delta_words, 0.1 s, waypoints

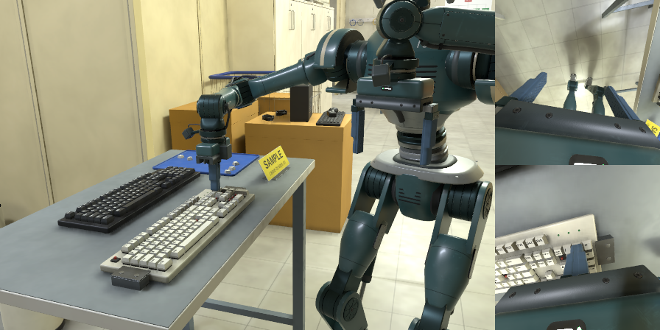R -96 374 1118, -1 100 0, 36 0 93, 0. L 233 191 725, 0 100 0, -72 0 70, 110. Base. Camera 419, -1 28 96, 100 3 0

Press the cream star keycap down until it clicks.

R down 11 ccw 1 open 1 L right 0 B500500500
